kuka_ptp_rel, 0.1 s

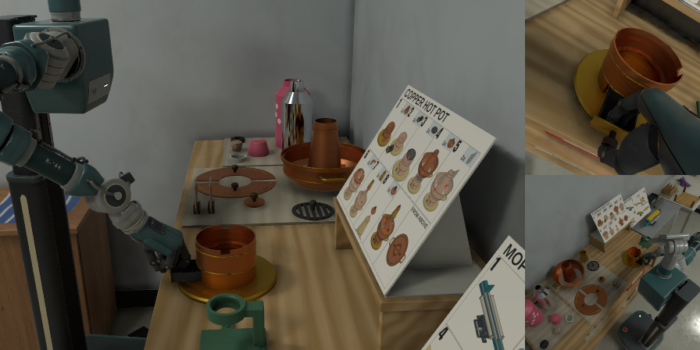R joints 53 90 -99 118 44 -16 49, 358 -305 34, -10 21 -97, 98 18 -6, 21, tips 16 29 124, 24 65 125, 7 65 124, -10 43 56, -22 42 51. Torso joints 735. Base. Camera 714 -1317 623, -13 93 -34, 99 13 -1

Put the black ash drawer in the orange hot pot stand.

PTP_REL {A1 -0.10, A2 -0.06, A3 -0.07, A4 -0.05, A5 -0.45, A6 0.10, A7 0.40}
GRIP(6.8)
